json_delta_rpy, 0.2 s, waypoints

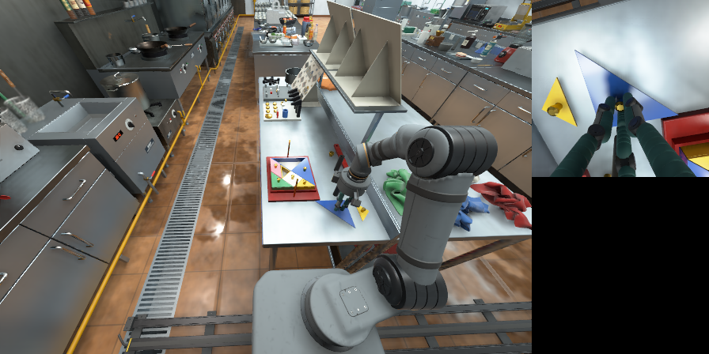R 421 -162 852, -1 0 -100, -50 86 0, 15. Base. Camera 19 166 1511, 66 -2 -75, -3 -100 0

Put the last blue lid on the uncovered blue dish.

{"arm": {"position": {"x": 4.2, "y": 4.9, "z": 43.0}, "rotation": {"roll": 0.0, "pitch": 0.0, "yaw": -5.0}, "grip": 0.06}, "base": {"forward": 0.1, "left": 0.0, "turn_left": 0.0}}
